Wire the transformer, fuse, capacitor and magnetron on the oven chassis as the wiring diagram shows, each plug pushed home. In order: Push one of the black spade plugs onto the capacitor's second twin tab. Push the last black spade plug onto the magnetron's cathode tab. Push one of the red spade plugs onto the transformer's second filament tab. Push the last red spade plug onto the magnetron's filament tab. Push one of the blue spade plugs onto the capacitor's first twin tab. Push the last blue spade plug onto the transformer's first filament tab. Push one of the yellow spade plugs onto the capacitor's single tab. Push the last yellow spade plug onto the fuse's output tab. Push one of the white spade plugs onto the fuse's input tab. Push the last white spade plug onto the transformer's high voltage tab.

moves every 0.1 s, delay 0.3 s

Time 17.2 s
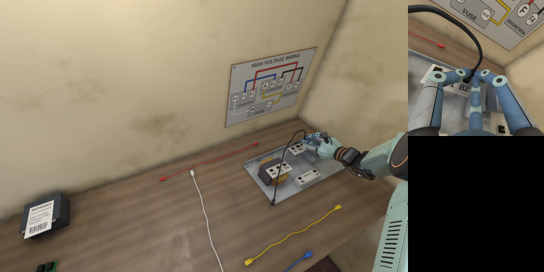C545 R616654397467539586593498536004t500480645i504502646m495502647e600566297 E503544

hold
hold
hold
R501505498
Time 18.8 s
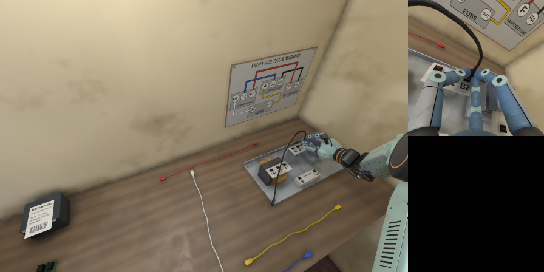C545 R616655397468538587593498536004t500480645i505502646m496502647e600567298 E503544

R501511500
hold
R501511500498500499500
hold
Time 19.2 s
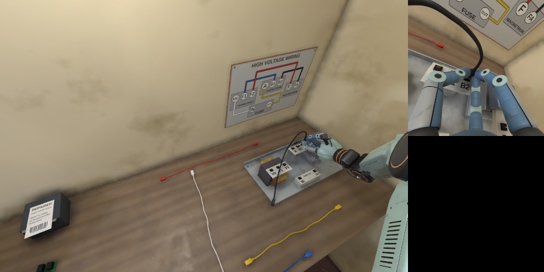C545 R617655397469537587594499534004t500480645i505502646m496502647e600566298 E503544

hold
R501510500498501499500
hold
R501511501498502499500
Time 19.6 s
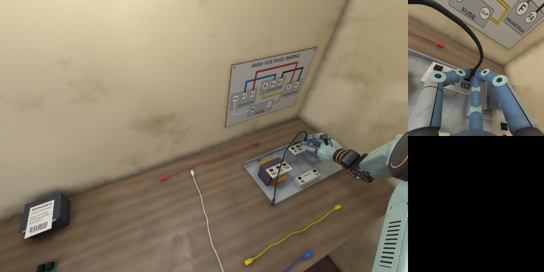C545 R617655396469537587594499534004t500480645i505501646m496502647e600567298 E503544

R501512501
hold
R501509501499501499500
hold
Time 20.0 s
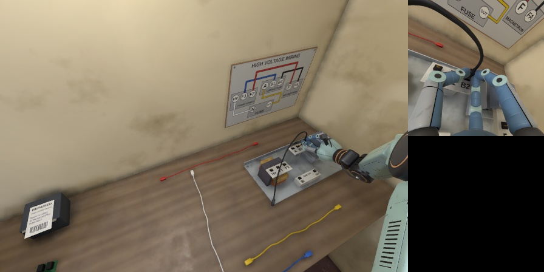C545 R617656396470538588595499532004t500480645i505501646m496502647e600566298 E503544

hold
R501507501
R501503501
R501501501
R501499500500500500500
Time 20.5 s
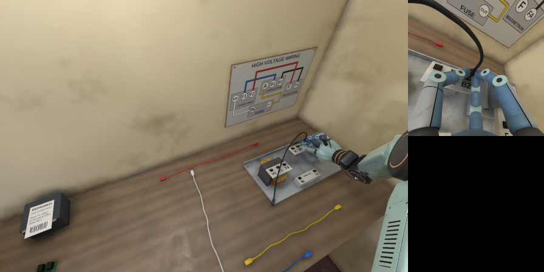C545 R617656396471538588595499532004t500480645i505501646m496502647e600566298 E503544

R501498500
hold
hold
R501499500t500526484i463480460m538479458
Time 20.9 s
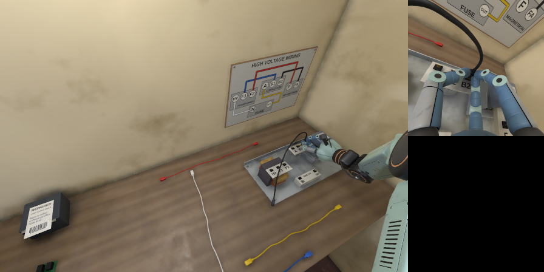C545 R616656396471538588595499532004t500480645i504502646m495502647e599566297 E503544

Rt500492499i494497496m508496494
Rt500479498i503502501m498502500
Rt500480497
Rt500482499
